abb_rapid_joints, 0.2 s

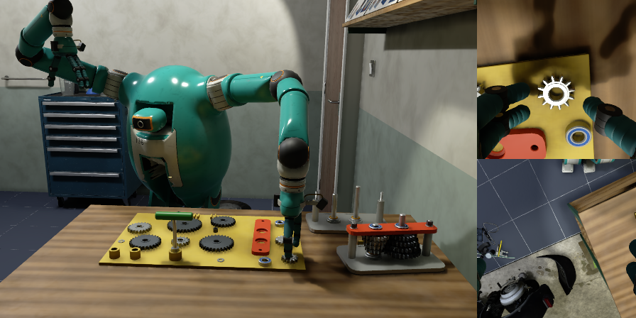R joints 107 72 -46 115 126 -115 -11, 314 -198 402, 0 0 -100, 0 100 0, 126, tips 0 -75 146, 12 74 147, -12 74 147. L joints 87 84 -116 59 -54 62 -7, 431 628 49, -2 0 -100, 98 22 -2, 48, tips 0 33 146, 12 -32 147, -12 -32 147. Torso joints 479. Base. Camera 1348 933 507, -87 -42 -24, -44 90 1
T_ROB_R: MoveAbsJ [106.9,71.9,-46.2,114.7,126.1,-115.0,-10.6], vmax, fine, tool0;
T_ROB_R: g_MoveTo 126.1;
T_ROB_R: Set_thumb [0.0,-74.9,145.6];
T_ROB_R: Set_index [11.5,73.6,146.7];
T_ROB_R: Set_middle [-11.5,73.6,146.7];
T_ROB_L: MoveAbsJ [87.4,84.2,-116.1,58.9,-54.3,62.3,-6.9], vmax, fine, tool0;
T_ROB_L: g_MoveTo 48.3;
T_ROB_L: Set_thumb [0.0,33.3,145.6];
T_ROB_L: Set_index [11.5,-32.0,146.6];
T_ROB_L: Set_middle [-11.5,-32.2,146.6];
Set_torso [479.3];
Set_base [0.0,0.0,0.0];

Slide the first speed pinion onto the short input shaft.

T_ROB_L: MoveAbsJ [87.4,84.3,-116.1,59.0,-54.3,62.2,-6.9], vmax, fine, tool0;
T_ROB_L: g_MoveTo 48.8;
T_ROB_L: Set_thumb [0.0,33.2,145.5];
T_ROB_L: Set_index [11.5,-32.2,146.5];
T_ROB_L: Set_middle [-11.5,-32.3,146.5];
Set_base [-0.1,0.2,0.0];
